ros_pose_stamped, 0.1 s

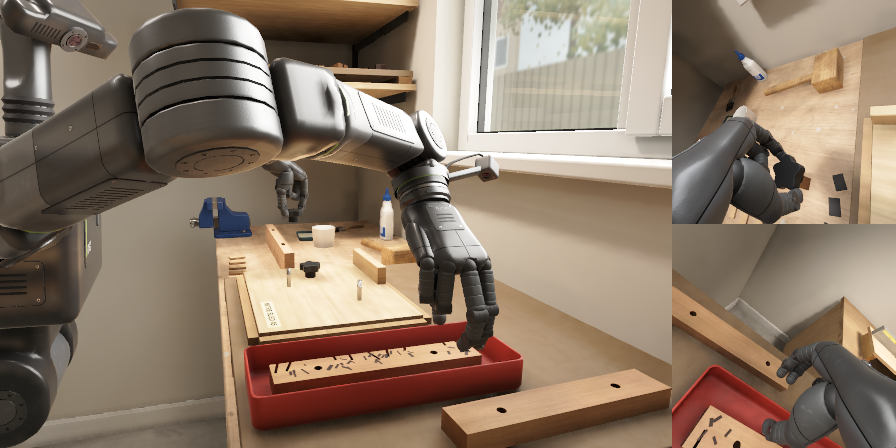R 496 -405 128, -2 1 -100, -8 -100 -1, 51, tips 15 14 125, 24 80 126, 6 80 126, -10 40 64, -22 39 59. L 472 190 172, 0 0 -100, -82 -57 0, 22, tips 16 -21 124, 15 -71 125, 7 -45 63, -10 -43 56, -22 -41 51. Base. Camera 203 -804 332, 35 92 -18, 94 -35 0
right_pose: {position: {x: 0.4957, y: -0.4052, z: 0.1281}, orientation: {x: -0.999, y: 0.040, z: 0.008, w: 0.005}}
right_gripper: {position: 0.0513}
right_thumb: {thumb_x: 0.0155, thumb_y: 0.0135, thumb_z: 0.1247}
right_index: {index_x: 0.0240, index_y: 0.0797, index_z: 0.1259}
right_middle: {middle_x: 0.0064, middle_y: 0.0800, middle_z: 0.1258}
right_ring: {ring_x: -0.0098, ring_y: 0.0399, ring_z: 0.0645}
right_little: {little_x: -0.0215, little_y: 0.0392, little_z: 0.0592}
left_pose: {position: {x: 0.4723, y: 0.1895, z: 0.1720}, orientation: {x: -0.887, y: 0.462, z: 0.000, w: 0.002}}
left_gripper: {position: 0.0222}
left_thumb: {thumb_x: 0.0155, thumb_y: -0.0208, thumb_z: 0.1240}
left_index: {index_x: 0.0151, index_y: -0.0710, index_z: 0.1251}
left_middle: {middle_x: 0.0067, middle_y: -0.0450, middle_z: 0.0629}
left_ring: {ring_x: -0.0097, ring_y: -0.0433, ring_z: 0.0557}
left_little: {little_x: -0.0218, little_y: -0.0413, little_z: 0.0509}
base: {forward: 0.0000, left: 0.0000, turn_left: 0.000}

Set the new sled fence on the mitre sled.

right_pose: {position: {x: 0.5323, y: -0.4403, z: 0.1275}, orientation: {x: -0.999, y: 0.033, z: 0.004, w: 0.002}}
right_gripper: {position: 0.0514}
right_thumb: {thumb_x: 0.0154, thumb_y: 0.0133, thumb_z: 0.1247}
right_index: {index_x: 0.0240, index_y: 0.0799, index_z: 0.1259}
right_middle: {middle_x: 0.0064, middle_y: 0.0801, middle_z: 0.1258}
right_ring: {ring_x: -0.0098, ring_y: 0.0399, ring_z: 0.0662}
right_little: {little_x: -0.0214, little_y: 0.0392, little_z: 0.0599}
left_pose: {position: {x: 0.4719, y: 0.1896, z: 0.1722}, orientation: {x: -0.887, y: 0.462, z: -0.001, w: 0.001}}
left_gripper: {position: 0.0072}
left_thumb: {thumb_x: 0.0166, thumb_y: -0.0349, thumb_z: 0.1209}
left_index: {index_x: 0.0168, index_y: -0.0586, index_z: 0.1223}
left_middle: {middle_x: 0.0067, middle_y: -0.0451, middle_z: 0.0629}
left_ring: {ring_x: -0.0102, ring_y: -0.0429, ring_z: 0.0558}
left_little: {little_x: -0.0210, little_y: -0.0405, little_z: 0.0518}
base: {forward: -0.0001, left: -0.0002, turn_left: 0.000}
